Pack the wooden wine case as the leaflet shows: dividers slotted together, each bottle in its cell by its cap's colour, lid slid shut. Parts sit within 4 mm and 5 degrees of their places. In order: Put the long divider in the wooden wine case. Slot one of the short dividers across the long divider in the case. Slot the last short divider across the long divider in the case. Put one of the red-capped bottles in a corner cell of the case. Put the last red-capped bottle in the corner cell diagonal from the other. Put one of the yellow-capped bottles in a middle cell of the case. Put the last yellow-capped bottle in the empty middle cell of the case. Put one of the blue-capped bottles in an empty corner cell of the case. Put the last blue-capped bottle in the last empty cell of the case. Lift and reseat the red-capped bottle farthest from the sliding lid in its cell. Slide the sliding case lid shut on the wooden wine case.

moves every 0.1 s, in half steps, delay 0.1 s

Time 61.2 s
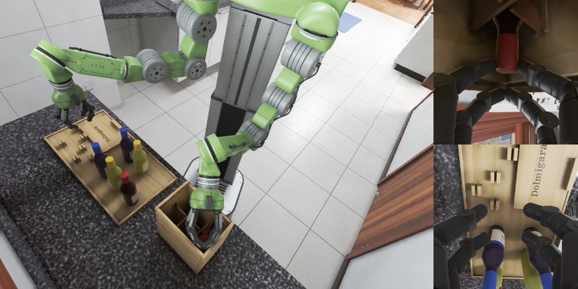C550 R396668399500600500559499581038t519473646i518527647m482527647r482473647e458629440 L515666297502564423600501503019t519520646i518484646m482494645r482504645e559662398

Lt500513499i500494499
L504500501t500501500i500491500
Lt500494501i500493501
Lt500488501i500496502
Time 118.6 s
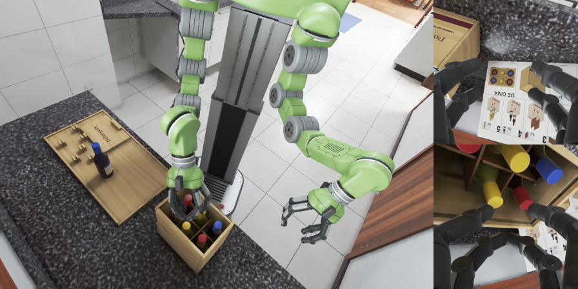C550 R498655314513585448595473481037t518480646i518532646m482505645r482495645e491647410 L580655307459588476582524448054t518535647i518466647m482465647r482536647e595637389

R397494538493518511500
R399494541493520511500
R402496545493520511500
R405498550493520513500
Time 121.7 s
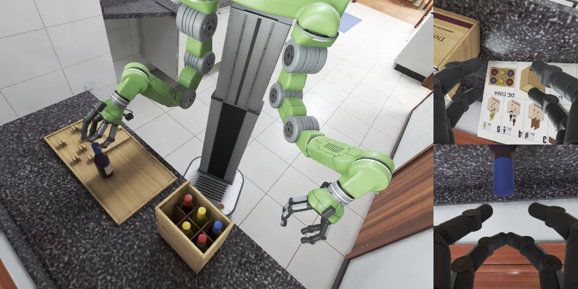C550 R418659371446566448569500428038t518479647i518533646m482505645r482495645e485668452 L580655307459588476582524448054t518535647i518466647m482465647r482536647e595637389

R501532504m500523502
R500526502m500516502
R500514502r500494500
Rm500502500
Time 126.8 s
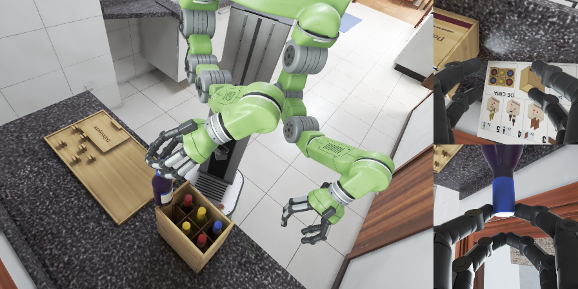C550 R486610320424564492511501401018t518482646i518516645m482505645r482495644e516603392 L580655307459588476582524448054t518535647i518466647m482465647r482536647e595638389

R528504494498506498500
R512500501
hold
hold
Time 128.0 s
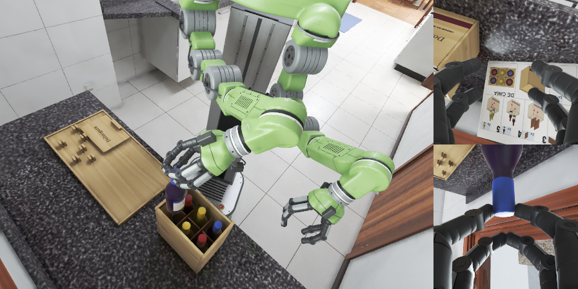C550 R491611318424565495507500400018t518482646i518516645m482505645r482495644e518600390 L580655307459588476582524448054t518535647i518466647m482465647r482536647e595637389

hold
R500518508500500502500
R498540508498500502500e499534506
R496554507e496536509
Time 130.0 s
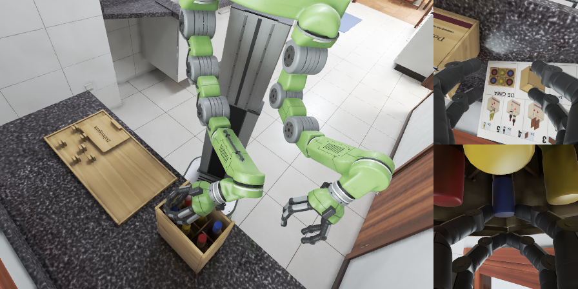C550 R491666319423564494507499400018t518482646i518516645m482505645r482495644e516635397 L580655307459588476582524448054t518535647i518466647m482465647r482536647e595638389

hold
Rt500489500i500507500
Rt500487500i500506499
Rt500487499
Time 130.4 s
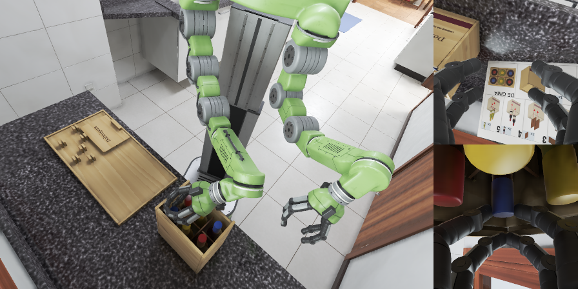C550 R491666319423564494507499400028t518474646i518518645m482505645r482495644e516635397 L580655307459588476582524448054t518535647i518466647m482465647r482536647e595638389

R497500505t500494500i500509500
Rt500502500i500505501
Rt500505501i500503502
R499498504t500505501
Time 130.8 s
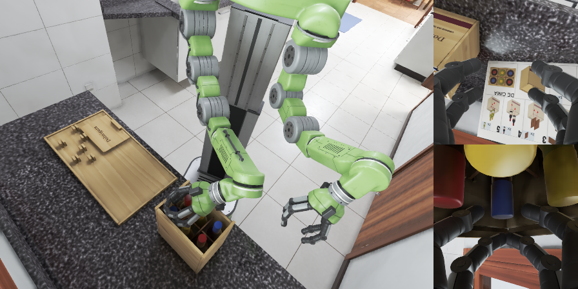C550 R491667319423564494507499400039t518470646i518525645m482505645r482495644e516635397 L580655307459588476582524448054t518535647i518466647m482465647r482536647e595638389

Ri500499501
hold
hold
hold
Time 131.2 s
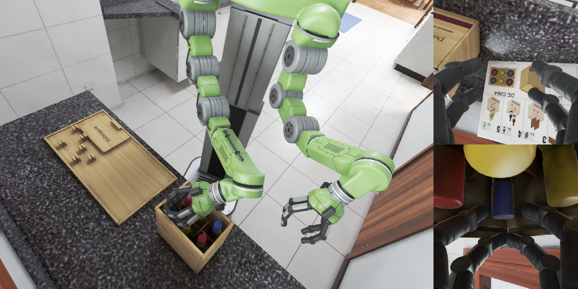C550 R491667319423564494507499400035t518474647i518525647m482505645r482495644e516635397 L580655307459588476582524448054t518535647i518466647m482465647r482536647e595638389

hold
hold
R501474504 Lt500505500i500494500m500495500r500505500
R503450505500498500500 L495498505498500500500t500508500i500491500m500492500r500507500
R485444511501488496500 L477498513493500496500
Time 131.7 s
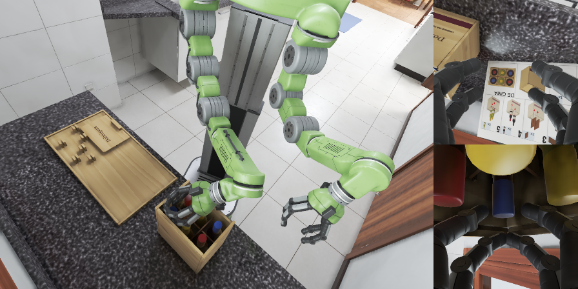C550 R491665319423564494507499400034t518474647i518524647m482505645r482495644e516634396 L580655307459588476582524448056t518536647i518464647m482464647r482536647e595638389

R461456520502478492500 L455500525484498490500
R440474529505470489500 L428500535476496486500
R429490533505466489500 L407498538469494485500r500501500
R427498533505464489500 L395500528467494484500
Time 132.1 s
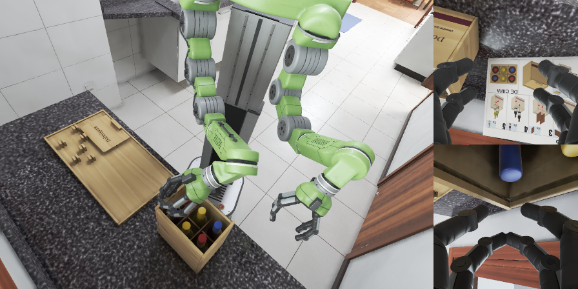C550 R483656322430569482525500403034t518474647i518524647m482505645r482495644e508643405 L569655311467587464585511448070t518543647i518457647m482457647r482542647e587647400

R429500531507464489500e451534544 L393504509466496486500
R434500528507464489500 L394506488468496489500
R436500529506466491500 L395506474468496489500
R436500531506466491500 L398504469471496491500
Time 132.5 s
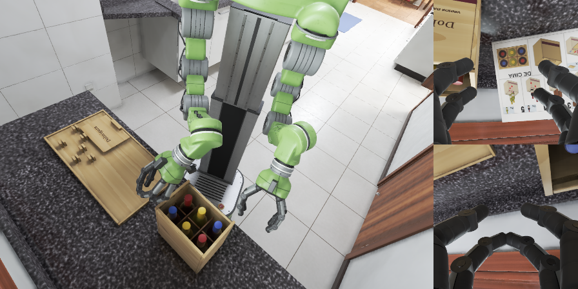C550 R468656328443576468550501414034t518474647i518524647m482505645r482495644e498650415 L547656311477578442586489451070t518543647i518457647m482457647r482543647e578654406

R433500532509464490500 L407506469475498492500
R433500534509464490500 L432506476480498496500
R434500536508464492500 L456508486486498497500
R438502539510464492500 L480506496
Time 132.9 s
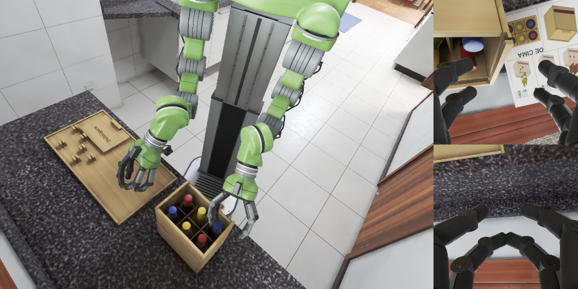C550 R456657333457581460569501428034t518474647i518524647m482505645r482495644e490653420 L530657305482570430586477455070t518543647i518457647m482457647r482543647e573656405

R442502540510466492500 L496500499
R444502541512466492500
R444502539512464494500
R444504541512464494500
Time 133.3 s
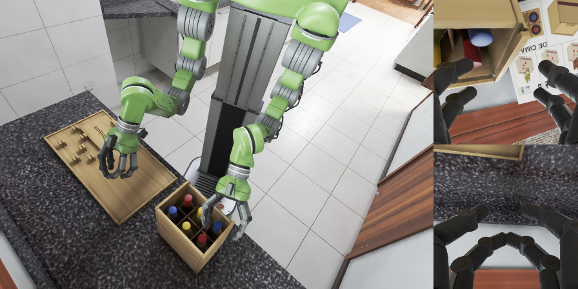C550 R443657341473586457586501448034t518474647i518524647m482505645r482495644e480653424 L527658304483568429587476456070t518543647i518457647m482457647r482543647e572657405

R445504543513464495500
R449504546513464497500
R449504546513464499500
R451506546513464499500
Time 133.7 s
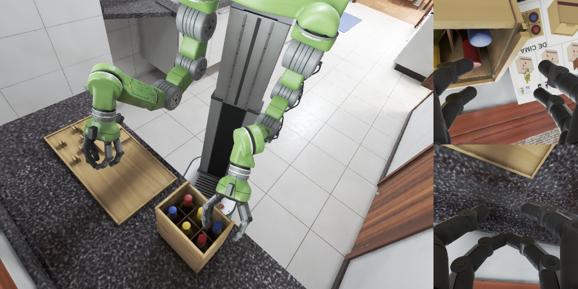C550 R432659350488591459596500473034t518474647i518524647m482505645r482495644e471649427 L528658304483568429587476456070t518543647i518457647m482457647r482543647e572657405

R454504547513464499500
R456504548514464501500
R458506548514464501500
R460506550514464503500
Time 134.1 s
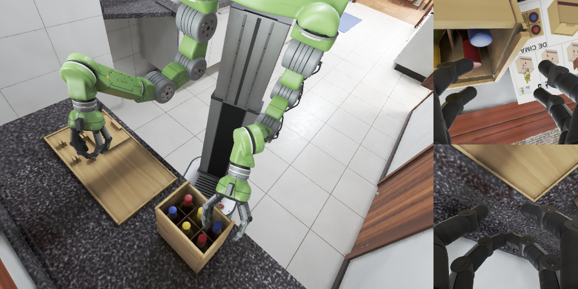C550 R421660360499594467600501500034t518474647i518524647m482505645r482495644e464643430 L528658304483568429587476456070t518543647i518457647m482457647r482543647e572657405

R462506551514464503500
R464506551513464505500
R468506552511464505500
R470508553513464507500
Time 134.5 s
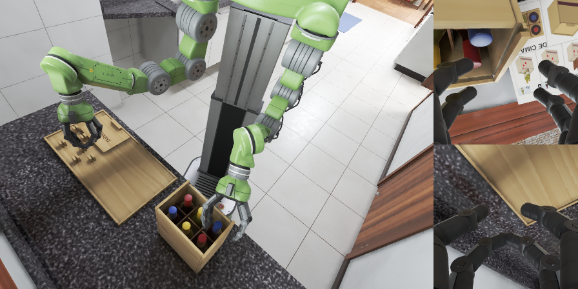C550 R413662371505597477596501527034t518474647i518524647m482505645r482495644e460635433 L527658304483568429587476456070t518543647i518457647m482457647r482543647e572657405

R470508553513464507500
R470508553513464507500
R472508553510464509500
R471508555510464509500
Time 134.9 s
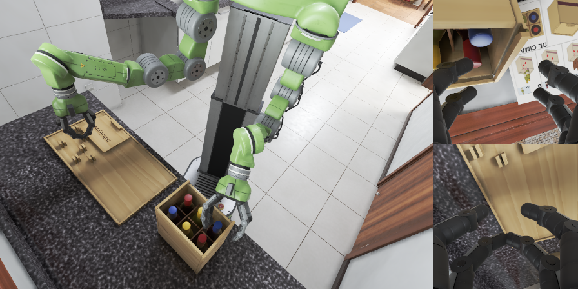C550 R406664382506599487586501552034t518474647i518524647m482505645r482495644e458629436 L527658304483568429587476456070t518543647i518457647m482457647r482543647e572657405

R474508553512464509500e501470515 Le498502498
R476508552510466509500
R481506547509470506500
R485504538509476506500
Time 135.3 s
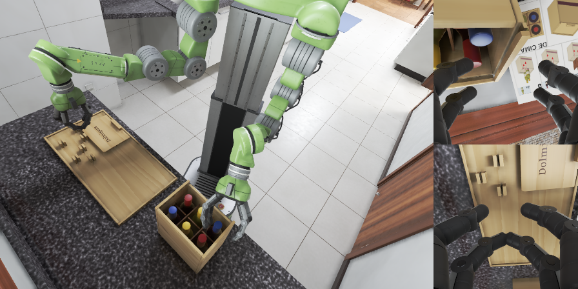C550 R398667395503600496567501574034t518474647i518524647m482505645r482495644e458624440 L527658304483568429587476456070t518543647i518457647m482457647r482543647e572657405

R490502526507484506500
R495502513503492503500
hold
hold
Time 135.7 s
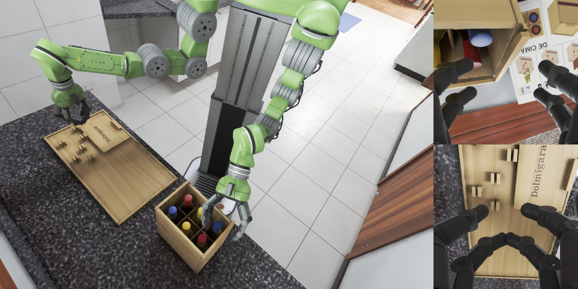C550 R396668400500600500559500581034t518474647i518524647m482505645r482495644e458624441 L527658304483568429587476456070t518543647i518457647m482457647r482543647e572657405

hold
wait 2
R506498499
R507498497 L506500501
hold
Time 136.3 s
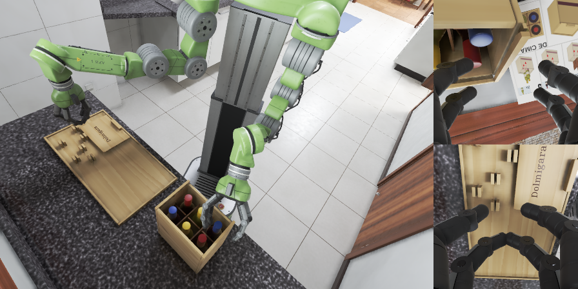C550 R396668399500600500559500581034t518474647i518524647m482505645r482495644e459624441 L527658304483568429587476456070t518543647i518457647m482457647r482543647e572657405

hold
R504498501
hold
L502500500
L503514503
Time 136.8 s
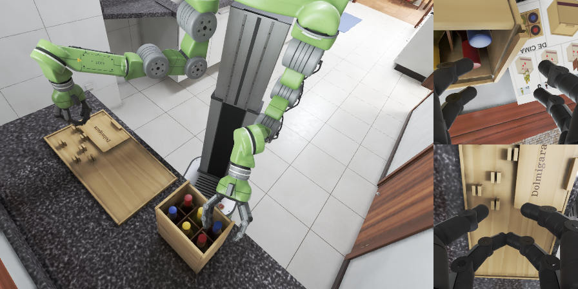C550 R396668399500600500559500581034t518474647i518524647m482505645r482495644e459624441 L528658304483568429587475456070t518543647i518457647m482457647r482543647e572657405

L505528503
L507528504
L507518504
L508510502
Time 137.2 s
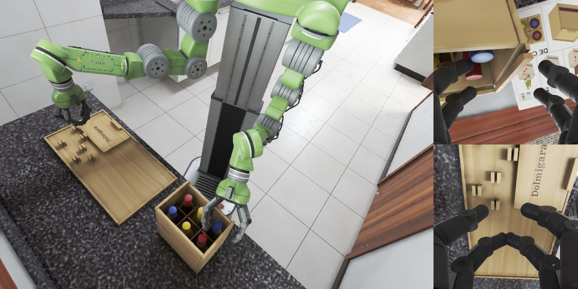C550 R396668399500600500559500581034t518474647i518524647m482505645r482495644e459624441 L529663304483568429587476456070t518543647i518457647m482457647r482543647e573659407

L510502502
L510498502
L508498502i500501500
hold
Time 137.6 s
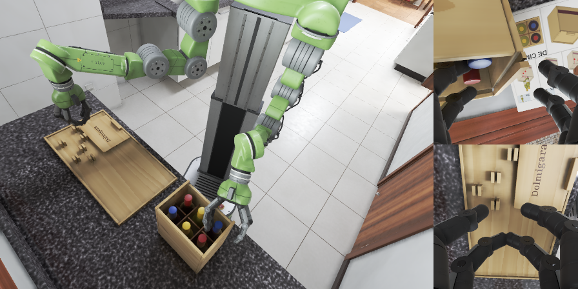C550 R396668399500600500559500581034t518474647i518524647m482505645r482495644e459624441 L530664304483568429587476456071t518543647i518456647m482457647r482543647e574660407

L504498501
L498490502i500502500
L490478500
L492468500
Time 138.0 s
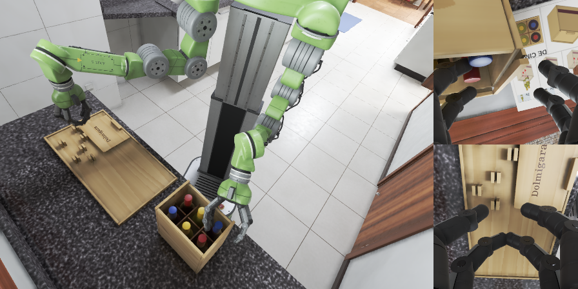C550 R396668399500600500559500581034t518474647i518524647m482505645r482495644e459624441 L529662304483568429587476456071t518543647i518456647m482457647r482543647e573659406

L498466502i500502499
L502478502i500501500
hold
Li500499500
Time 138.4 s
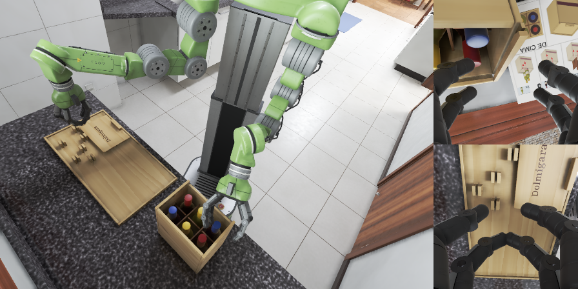C550 R396668399500600500559500581034t518474647i518524647m482505645r482495644e459624441 L528657304483568429587475456069t518543647i518458647m482457647r482543647e572657405

hold
Lt500490500i500510500m500508500r500492500
Lt500482500i500511500m500509501r500491501
Lt500484500i500511500m500509501r500491501
Li500510500m500509501r500491501
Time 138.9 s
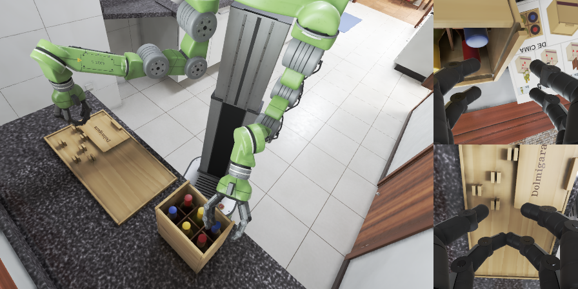C550 R396668399500600500559500581034t518474647i518524647m482505645r482495644e459624441 L528657304483568429587476456048t518530647i518466647m482464647r482536647e572657405

Li500508500m500509500r500490500
Lm500510500r500490500
Li500503500m500510499r500490499
Lm500510499r500490499
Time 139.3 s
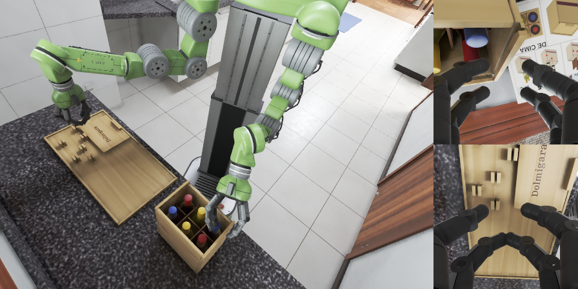C550 R396668399500600500559500581034t518474647i518524647m482505645r482495644e459624441 L528657304483568429587476456034t518525647i518475647m482476647r482523648e572657405

Lm500510499r500490499
Lm500509499r500490499
Lm500509499r500490498
Lm500510498r500490498
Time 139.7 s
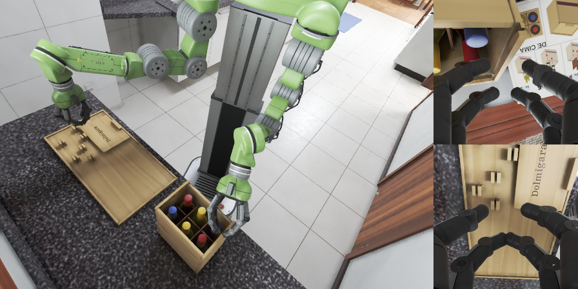C550 R396668399500600500559500581034t518474647i518524647m482505645r482495644e459624441 L528657304483568429587476456033t518525647i518476647m482488646r482511646e572657405

Lm500508498r500493498
L502496500t500497500i500503500m500500501r500500501
L498486500500496502500t500494500i500505500m500502501r500498501
L492476498499490506500i500505500m500503501
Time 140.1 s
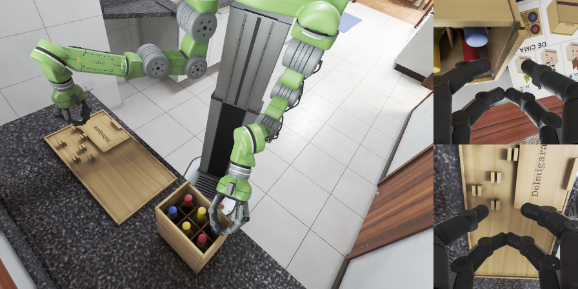C550 R396668399500600500559500581034t518474647i518524647m482505645r482495644e459624441 L528656304484568428587476457028t518522647i518478647m482492646r482507646e571656404

L484476496500482510500t500494500i500505500m500504500r500497500
L479484493501476513500t500494500i500505500
L476494490499472514500t500494500i500505500
L476500490498470516500t500494500i500505500
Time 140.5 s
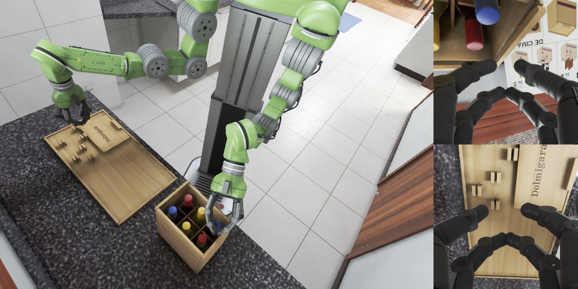C550 R396668399500600500559500581034t518474647i518524647m482505645r482495644e459624441 L523653302490566426595484472014t518514647i518484647m482493647r482507647e566654401

L475502492500470516500t500494500i500505500
L475502492500472516500t500494500i500505500
L477502493499474514500t500494500i500505500
L481504492499476512500i500505500
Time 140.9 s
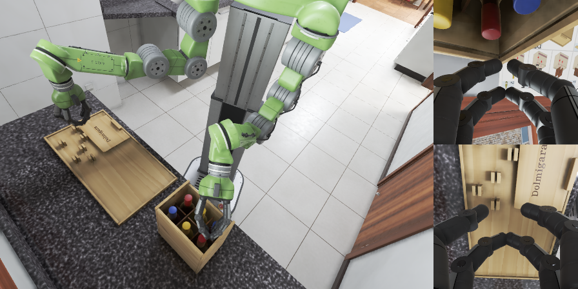C550 R396668399500600500559500581034t518474647i518524647m482505645r482495644e459624441 L517654300498566425600495493001t518507647i518490647m482493647r482507647e560652398

L487504495500482510500i500505500
L492506498501488506500t500498499i500502499m500503499r500497499
L498502500t500492496i500511495m500512495r500488495
Lt500490495i500513493m500515493r500485493
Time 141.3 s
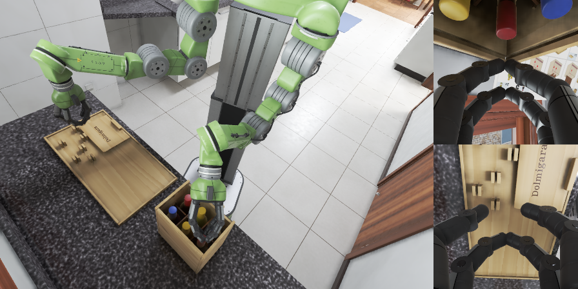C550 R396668399500600500559500581034t518474647i518524647m482505645r482495644e459624441 L515655299503566425600500503000t518505647i518492647m482494647r482507647e558651397

Lt500496498i500505498m500507497r500494497
hold
Lt500509500i500493500m500501498r500499498
Lt500510499i500494499
Lt500511500i500494500
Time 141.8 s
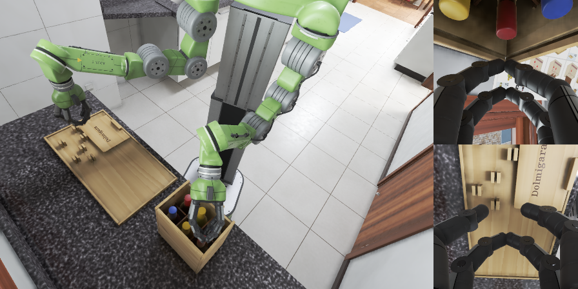C550 R396668399500600500559500581034t518474647i518524647m482505645r482495644e459624441 L515655299502566425600500503003t518508646i518490646m482494646r482507646e558651397

Lt500514500i500492500m500502498r500497498
Lt500511501i500491501
Li500491501
Lr500498499
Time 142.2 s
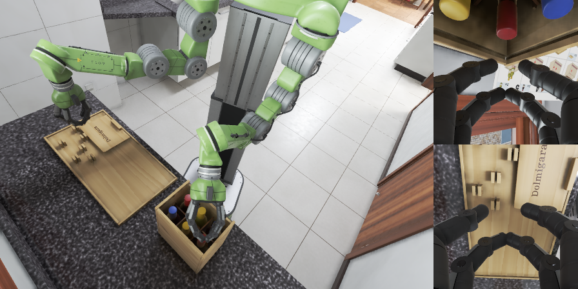C550 R396668399500600500559500581034t518474647i518524647m482505645r482495644e459624441 L515655299502566425600500503025t518523646i518482646m482493645r482506645e558651397

Li500496500
hold
hold
L503516503
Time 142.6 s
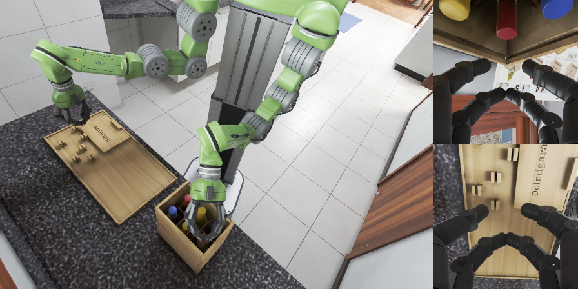C550 R396668399500600500559500581034t518474647i518524647m482505645r482495644e459624441 L515655299502566425600500503033t518525647i518475647m482493645r482507645e558651397

L503530503
L503534503
L503528503
L503524503
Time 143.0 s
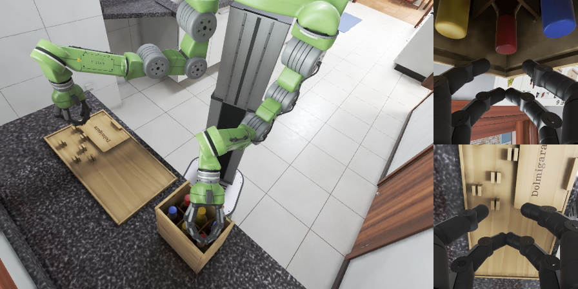C550 R396668399500600500559500581034t518474647i518524647m482505645r482495644e459624441 L515662299503566425600500503034t518525647i518475647m482493645r482507645e559654399

L504518501
L504516501
L504514501
L503508503
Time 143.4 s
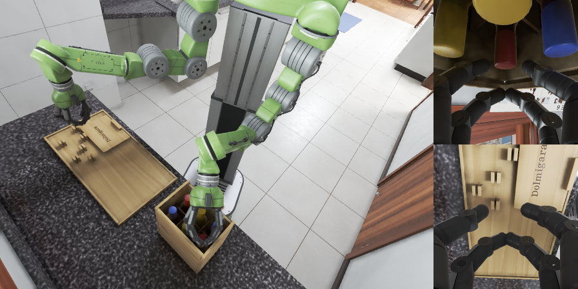C550 R396668399500600500559500581034t518474647i518524647m482505645r482495644e459624441 L515665299503566425600500503034t518525647i518475647m482493645r482507645e560656399

hold
hold
hold
L500500498t500494500i500505500m500502501r500498501
hold
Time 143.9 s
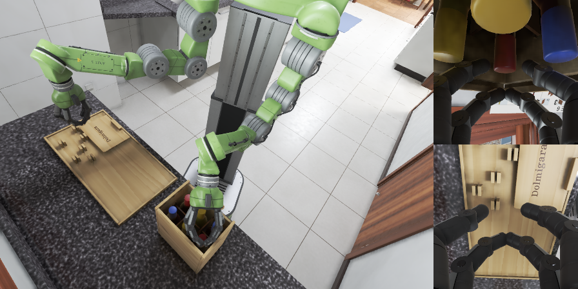C550 R396668399500600500559500581034t518474647i518524647m482505645r482495644e459624441 L515666299502566425600500503031t518523647i518476647m482493646r482507646e560656399

L500500498t500494500i500505500m500503501r500497501
Lt500494500i500505500
Lt500499500i500505500
Lt500495498i500507498m500508497r500492497
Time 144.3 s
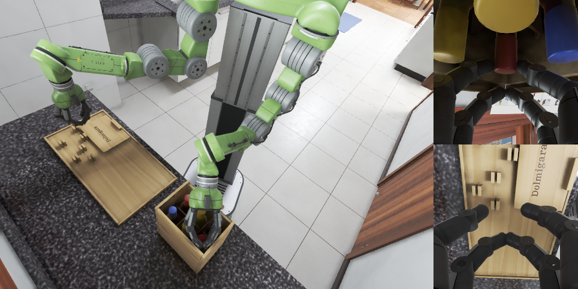C550 R396668399500600500559500581034t518474647i518524647m482505645r482495644e459624441 L515666298503566425600500503022t518518647i518481647m482493648r482507648e560655399

Lt500486494i500520492m500521489r500479489
Lt500476488i500530484m500532479r500468479
Lt500474487i500534482m500535476r500466476
Li500534482r500466476
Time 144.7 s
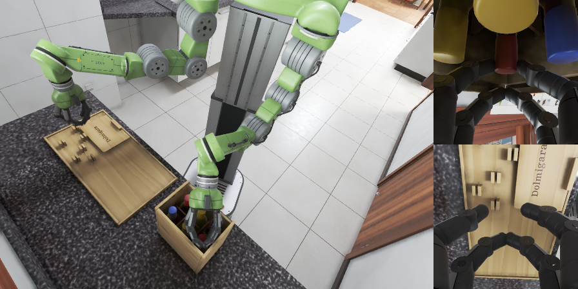C550 R396668399500600500559500581034t518474647i518524647m482505645r482495644e459624441 L515666298503566425600500503018t518516646i518483646m482495647r482504646e560656399

hold
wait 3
L505490497498500502500
L508478494496500501500
L507460495
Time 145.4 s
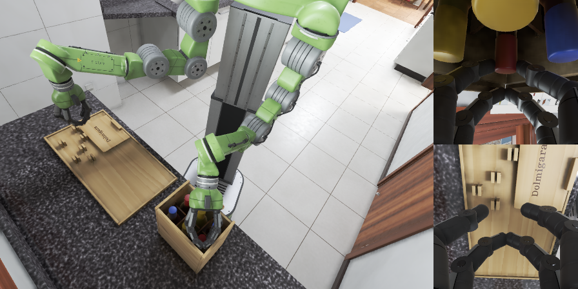C550 R396668399500600500559500581034t518474647i518524647m482505645r482495644e459624441 L515666298502565424600500503018t518516646i518483646m482495647r482504646e560656399

R503496503 L504444501
L503426503
L503414505
L503410503
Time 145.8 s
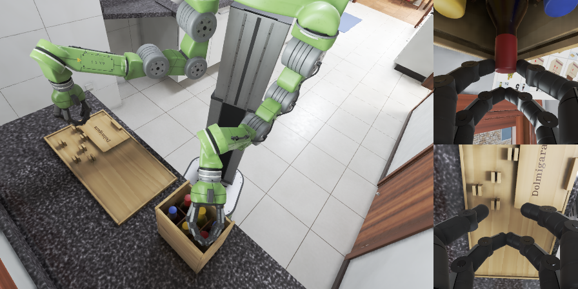C550 R396668399500600500559500581034t518474647i518524647m482505645r482495644e459624441 L515651297502565424600500503018t518516646i518483646m482495647r482504646e557650396

L503410503
L504410501
L503410503
L503410507
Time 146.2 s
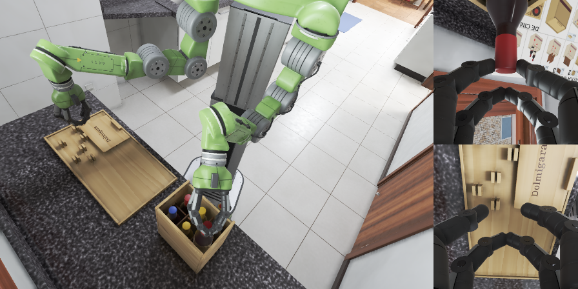C550 R396668399500600500559500581034t518474647i518524647m482505645r482495644e459624441 L515632297502564424600500503018t518516646i518483646m482495647r482504646e553641391

L502412509
L503418507
L503428505
L503446505
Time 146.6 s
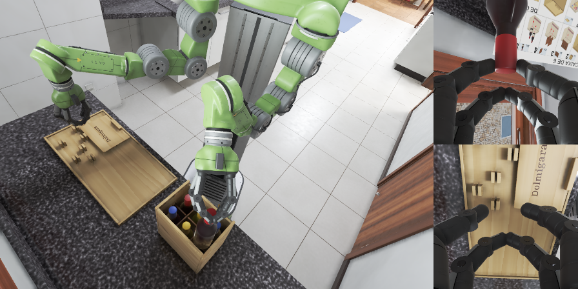C550 R396668399500600500559500581034t518474647i518524647m482505645r482495644e459624441 L515616298502565424600500503018t518516646i518483646m482495647r482504646e549630387

L503464503
L503480503
hold
hold
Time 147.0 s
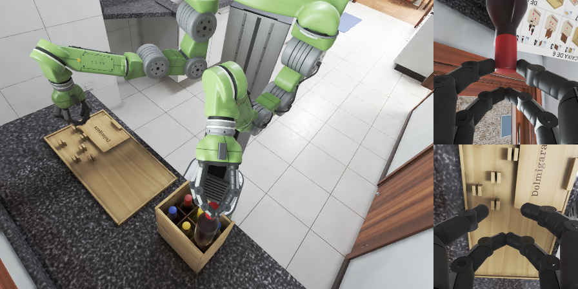C550 R396668399500600500559500581034t518474647i518524647m482505645r482495644e459624441 L515611298502565424600500503018t518516646i518483646m482495647r482504646e548627386

L505518503498496500500
L504538501500492500500
L504554501
L504556499
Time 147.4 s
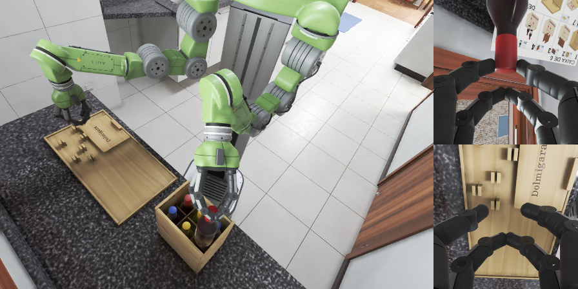C550 R396668399500600500559500581034t518474647i518524647m482505645r482495644e459624441 L515619298505565424600500506018t518516646i518483646m482495647r482504646e549632387

L504558499
L504556501
L503556503
L503560503
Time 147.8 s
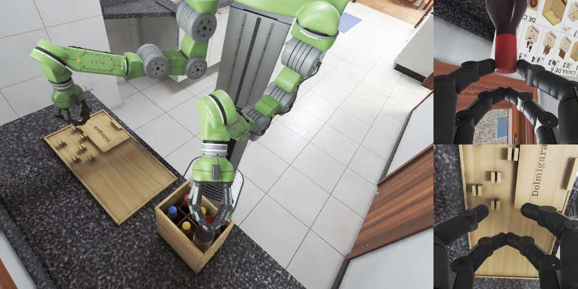C550 R396668399500600500559500581034t518474647i518524647m482505645r482495644e459624441 L515632297505565424600500507018t518516646i518483646m482495647r482504646e552640390

L503576503
L503590503
L503598505
L505594505
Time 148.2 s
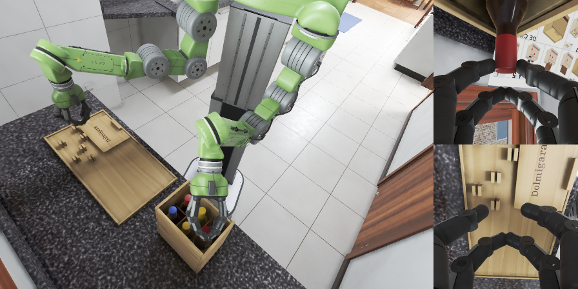C550 R396668399500600500559500581034t518474647i518524647m482505645r482495644e459624441 L515651297505565424600500507018t518516646i518483646m482495647r482504646e556650395

L505578503
L503560503
L503538505
R503498503 L503522505
